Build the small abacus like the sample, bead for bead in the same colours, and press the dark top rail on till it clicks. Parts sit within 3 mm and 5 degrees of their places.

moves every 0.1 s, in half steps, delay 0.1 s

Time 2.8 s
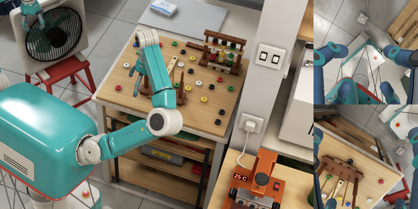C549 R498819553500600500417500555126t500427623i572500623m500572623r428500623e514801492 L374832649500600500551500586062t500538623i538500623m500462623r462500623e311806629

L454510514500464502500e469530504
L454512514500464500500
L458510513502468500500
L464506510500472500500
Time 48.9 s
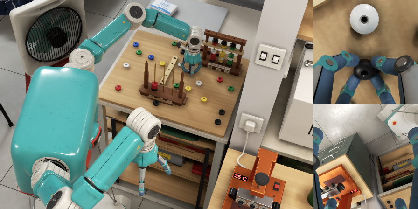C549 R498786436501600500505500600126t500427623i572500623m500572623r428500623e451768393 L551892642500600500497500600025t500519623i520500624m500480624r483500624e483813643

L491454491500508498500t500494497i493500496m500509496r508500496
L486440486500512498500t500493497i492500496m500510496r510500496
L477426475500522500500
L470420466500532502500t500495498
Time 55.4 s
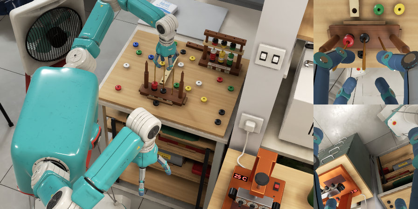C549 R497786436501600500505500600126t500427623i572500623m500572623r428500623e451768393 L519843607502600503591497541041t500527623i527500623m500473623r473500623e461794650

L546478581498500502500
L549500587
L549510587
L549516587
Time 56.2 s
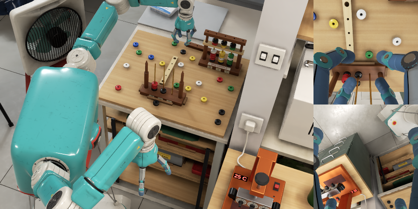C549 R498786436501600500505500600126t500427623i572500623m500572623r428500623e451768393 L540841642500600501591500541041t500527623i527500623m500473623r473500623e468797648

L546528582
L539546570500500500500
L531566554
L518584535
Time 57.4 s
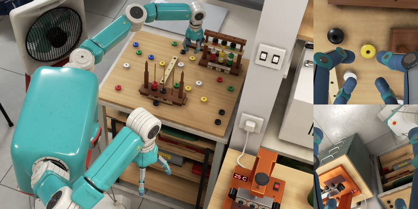C549 R498786436501600500505500600126t500427623i572500623m500572623r428500623e451768393 L553876664500600500591500541041t500527623i527500623m500473623r473500623e484814642

hold
L498500500
L498514500
L496530499
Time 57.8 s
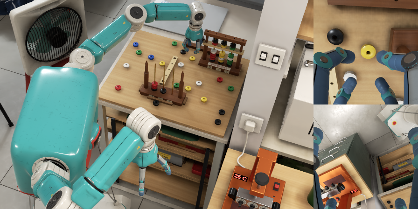C549 R498786436501600500505500600126t500427623i572500623m500572623r428500623e451768393 L553877664501600500591500541041t500527623i527500623m500473623r473500623e484815642

L496542498
L496546498
L498542500
L498534500
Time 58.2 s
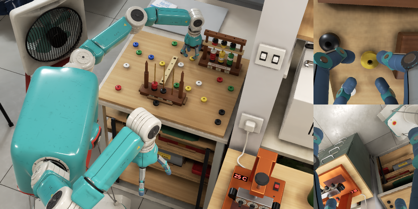C549 R498786436501600500505500600126t500427623i572500623m500572623r428500623e451768393 L553886664500600500591500541041t500527623i527500623m500473623r473500623e484818643

L500524500
L500512500
L498504500
hold
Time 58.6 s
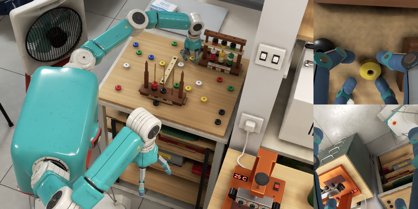C549 R498786436501600500505500600126t500427623i572500623m500572623r428500623e451768393 L553891664500600500591500541041t500527623i527500623m500473623r473500623e485821642

hold
hold
L502496500502502502500t500496500i496500500m500504500r504500500
L504498499i495500500m500505500r505500500
Lt500495500i495500500m500505500r505500500
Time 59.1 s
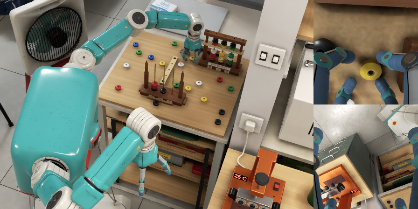C549 R498786436501600500505500600126t500427623i572500623m500572623r428500623e451768393 L553891664500600500591500541040t500527623i527500623m500473623r473500623e486822642

L500500500t500495500i495500500m500505500r505500500
Lt500496500i495500500m500505500r505500500
Lt500496500i495500500m500505500r505500500
Lt500495500i495500500m500505500r505500500
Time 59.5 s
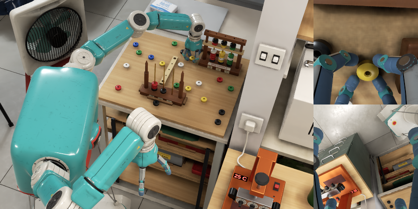C549 R498786436501600500505500600126t500427623i572500623m500572623r428500623e451768393 L554892664499600501591500540028t500521623i521500623m500479623r479500623e487822641

Li495500500m500506500r505500500
Lt500499500i498500499m500502499r502500499
L498496500t500496497i493500496m500508496r507500496
L498488500t500495497i491500495m500510495r510500495
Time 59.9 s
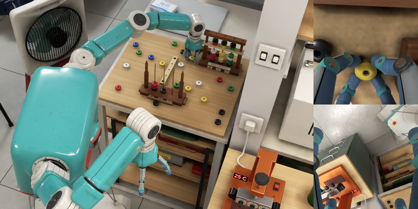C549 R498786436501600500505500600126t500427623i572500623m500572623r428500623e451768393 L554892664499600501591500540023t500518624i518500624m500482624r481500624e487822641

L498474500m500509496r509500496
L496454498i492500497
L497436496
L497414496e490456503
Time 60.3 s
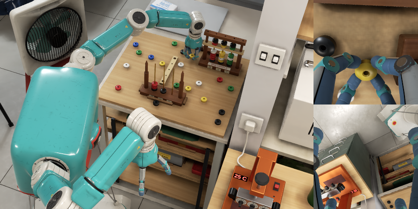C549 R498786436501600500505500600126t500427623i572500623m500572623r428500623e451768393 L553887664499600501591500540022t500518623i517500623m500483623r482500623e485819642

L495400493e490448501
L492394487
L486394480
L476402465
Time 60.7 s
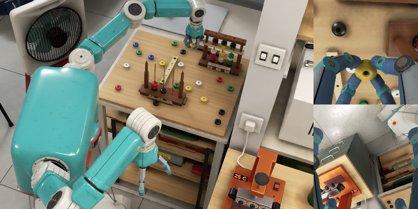C549 R498786436501600500505500600126t500427623i572500623m500572623r428500623e451768393 L553867662500600501591500540022t500518623i518500623m500483623r482500623e483809642

L466414447
L457434430498500500500
L450452417
L447466411
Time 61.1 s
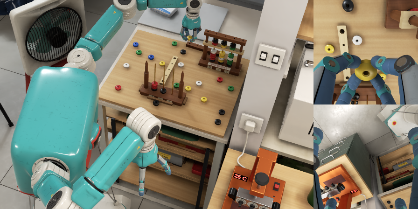C549 R498786436501600500505500600126t500427623i572500623m500572623r428500623e451768393 L546849651500600501591500540022t500518623i518500623m500483623r482500623e473800646

L445472408
L443476408
L443476408
L445476408
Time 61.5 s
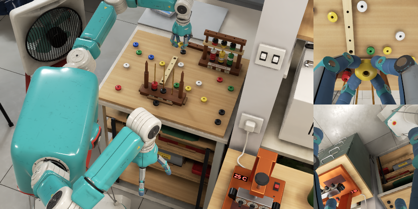C549 R498786436501600500505500600126t500427623i572500623m500572623r428500623e451768393 L534843632500600501591500540022t500518623i518500623m500483623r482500623e464797650

L445478410e488484498
L452482419
L458484432
L468490450
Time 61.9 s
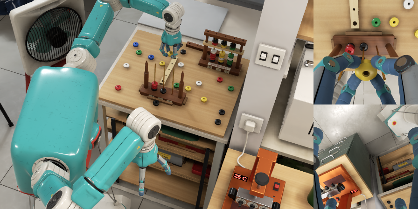C549 R498786436501600500505500600126t500427623i572500623m500572623r428500623e451768393 L523838613500600501591499540022t500518623i518500623m500483623r482500623e461794650

L478492465
L488494482
L497496496500500502500
hold
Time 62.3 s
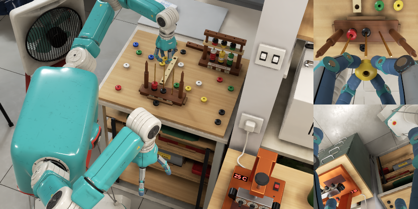C549 R498786436501600500505500600126t500427623i572500623m500572623r428500623e451768393 L518837605500600500591500541022t500518623i518500623m500483623r482500623e461793650

hold
L498518500
L498538500
L498536500
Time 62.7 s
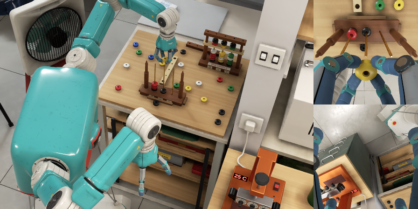C549 R498786436501600500505500600126t500427623i572500623m500572623r428500623e451768393 L518839605499600500591501540022t500518623i518500623m500483623r482500623e461793650

L498524500
L498518500
L498518500
L498526500
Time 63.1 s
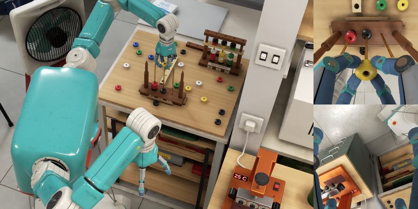C549 R498786436501600500505500600126t500427623i572500623m500572623r428500623e451768393 L518846605499600500591501540022t500518623i518500623m500483623r482500623e461795650

L498536500
L500556502
L500574502
L498572500
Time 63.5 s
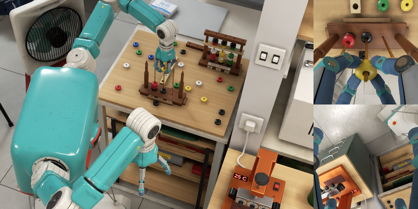C549 R498786436501600500505500600126t500427623i572500623m500572623r428500623e451768393 L518854605499600500591501540022t500518623i518500623m500483623r482500623e462797651

L498554500
L498528500e504500499
L498508500
hold
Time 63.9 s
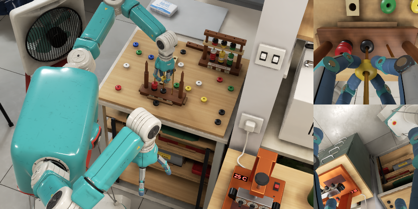C549 R498786436501600500505500600126t500427623i572500623m500572623r428500623e451768393 L518867605499600500591501540022t500518623i518500623m500483623r482500623e464799651

hold
Lt500496499i494501498m500506497r506501498
Lt500499499i498500499m500502499r502500499
Lt500501500i501500500m500499500r499500500
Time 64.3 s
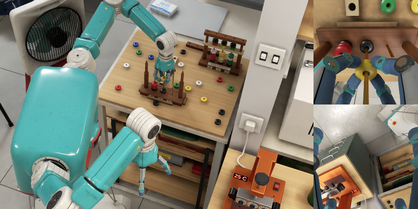C549 R498786436501600500505500600126t500427623i572500623m500572623r428500623e451768393 L518867605499600500591501540022t500518623i518500623m500483623r482500623e464799651

Lt500502500i502500500m500498500r498500500
Lt500503500i503500500m500497500r497500500
Lt500504500i504500500m500496500r496500500
Lt500510500i511500500m500489500r489500500
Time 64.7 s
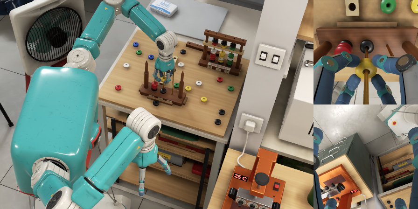C549 R498786436501600500505500600126t500427623i572500623m500572623r428500623e451768393 L518867605499600500591501540027t500521623i520500623m500480623r480500623e463799651

hold
hold
hold
hold
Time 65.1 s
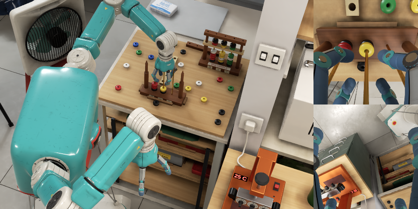C549 R498786436501600500505500600126t500427623i572500623m500572623r428500623e451768393 L518867605499600500591501540046t500530623i530500623m500470623r470500623e463799651

hold
L498496500
L498484500
L500468500
L500450500
L500432500
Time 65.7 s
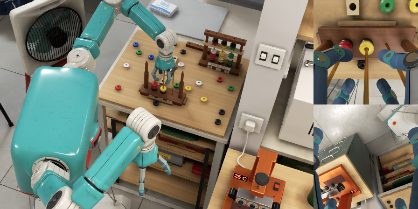C549 R498786436501600500505500600126t500427623i572500623m500572623r428500623e451768393 L518864605499600500591501540047t500530623i530500623m500470623r469500623e463798651

L500410502
L503398508
L516406534
L531430560500500500500
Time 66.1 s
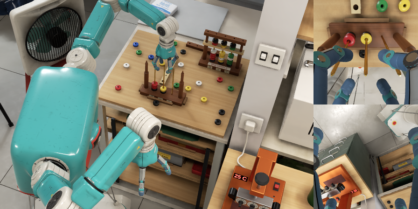C549 R498786436501600500505500600126t500427623i572500623m500572623r428500623e451768393 L518846606499600500591501540047t500530623i530500623m500470623r469500623e461795650

L540478578
L542520582
L540554578500500498500
L537572571e506514503
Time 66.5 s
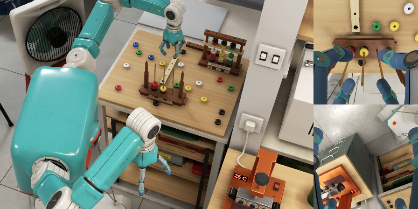C549 R498786436501600500505500600126t500427623i572500623m500572623r428500623e451768393 L526840621499600500591501541047t500530623i530500623m500470623r469500623e461796651

L534578569
L534576567
L532578567
L532576565
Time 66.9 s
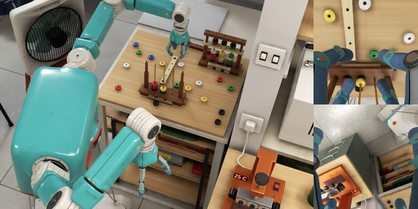C549 R498786436501600500505500600126t500427623i572500623m500572623r428500623e451768393 L535857636500600500591500541047t500530623i530500623m500470623r469500623e463800651

L529568558
L524556547
L518540537
L513526526500498498500
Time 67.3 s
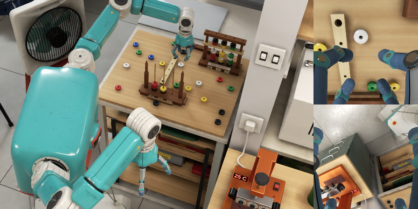C549 R498786436501600500505500600126t500427623i572500623m500572623r428500623e451768393 L541872648500600500591501540047t500530623i530500623m500470623r469500623e469805650

L506512513
hold
hold
hold
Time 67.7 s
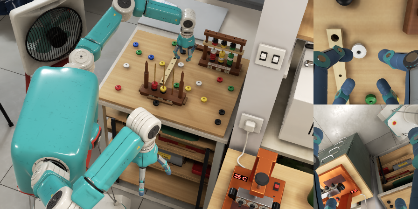C549 R498786436501600500505500600126t500427623i572500623m500572623r428500623e451768393 L543876652500600500591500541047t500530623i530500623m500470623r469500623e472807649

hold
hold
L498516498
L496534498502502500500
L496546499
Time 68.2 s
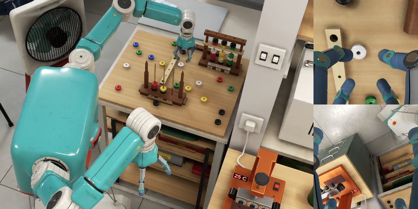C549 R498786436501600500505500600126t500427623i572500623m500572623r428500623e451768393 L543879651500600500591500541047t500530623i530500623m500470623r469500623e472807649

L498546500
L498542500
L498534500
L498522500e508506497
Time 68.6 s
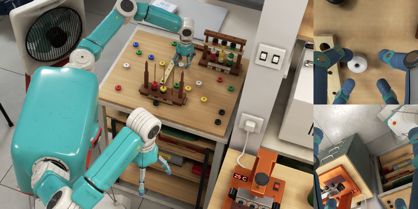C549 R498786436501600500505500600126t500427623i572500623m500572623r428500623e451768393 L543889651500600500591500540047t500530623i530500623m500470623r469500623e473811649

L500512500e506502497
Le506498497
hold
hold
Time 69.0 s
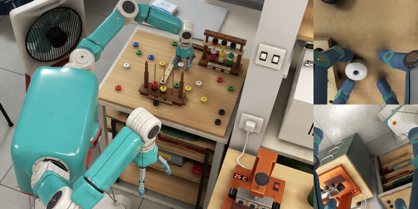C549 R498786436501600500505500600126t500427623i572500623m500572623r428500623e451768393 L543892651500600500591500540047t500530623i530500623m500470623r469500623e475812649

hold
L494498501t500496500i495500500m500505500r505500500
L492498503498498500500
Lt500496500i495500500m500505500r505500500
Lt500496500i495500500m500506500r505500500
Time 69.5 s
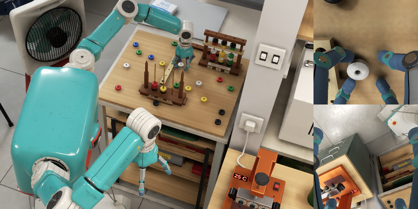C549 R498786436501600500505500600126t500427623i572500623m500572623r428500623e451768393 L542892652500600500591500541042t500528623i528500623m500472623r472500623e474811649

Lt500496500i495500500m500505500r505500500
Lt500496500i495500500m500506500r505500500
Lt500496500i494500500m500506500r505500500
Lt500496500i494500500m500506500r505500500
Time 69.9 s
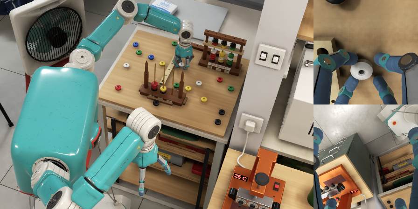C549 R498786436501600500505500600126t500427623i572500623m500572623r428500623e451768393 L542892652500600500591500541032t500523623i523500623m500478623r477500623e474811649

L498498500t500496500i494500500m500506500r505500500
L498500500t500495501i494500500m500506500r506500500
Lt500499499i496500498m500504498r503500498
Lt500495498i492500496m500509496r508500496
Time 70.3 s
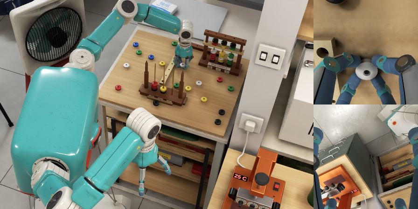C549 R498786436501600500505500600126t500427623i572500623m500572623r428500623e451768393 L542892652500600500591500541024t500520624i518500624m500483624r481500624e474811649

Lt500494496i491500495m500509495r509500495
hold
hold
Lt500495498
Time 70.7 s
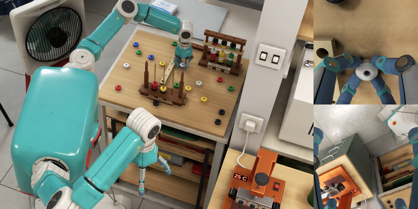C549 R498786436501600500505500600126t500427623i572500623m500572623r428500623e451768393 L542892652500600500591500541022t500519623i517500623m500484623r482500623e474811649

L498486498
L497474496
L493456489
L490442481
